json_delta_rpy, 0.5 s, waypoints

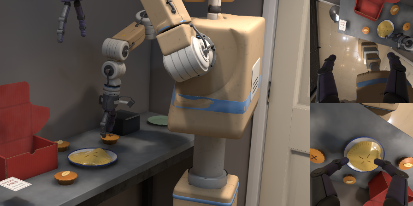R 401 -119 110, 9 1 -100, -10 99 1, 60, tips 0 -38 138, 0 38 139. L 399 154 493, 1 0 -100, 0 -100 0, 126, tips 0 75 146, 0 -74 147. Base. Camera -261 1464 681, 28 -92 -26, -95 -30 3

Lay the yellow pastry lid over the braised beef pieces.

{"right": {"position": {"x": -31.3, "y": -79.0, "z": 43.1}, "rotation": {"roll": -0.7, "pitch": 4.5, "yaw": 0.0}, "thumb": {"thumb_x": 0.0, "thumb_y": -1.0, "thumb_z": -0.1}, "index": {"index_x": 0.0, "index_y": 0.1, "index_z": -0.1}}, "left": {"position": {"x": -0.2, "y": -0.7, "z": 0.2}, "rotation": {"roll": 0.3, "pitch": 0.7, "yaw": 0.0}}, "base": {"forward": 0.6, "left": 0.3, "turn_left": 0.0}}
